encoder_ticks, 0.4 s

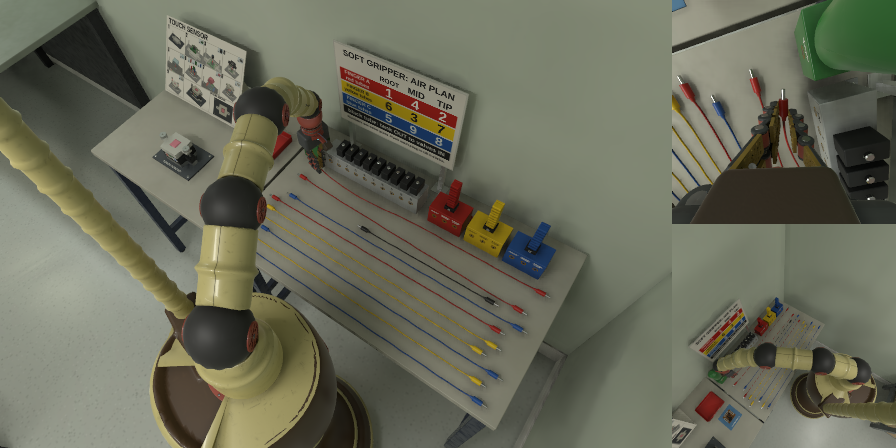R joints -46 62 16 59 0 42 -48, 546 540 912, 0 0 -100, 100 8 0, 12. Torso joints 427. Base. Camera 109 -364 2135, 24 47 -85, 81 -57 -9
1521,2754,2229,2720,2047,2530,1500,12,427,0,0,2048

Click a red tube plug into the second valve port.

1516,2670,2263,2803,2043,2500,1934,0,427,0,0,2048
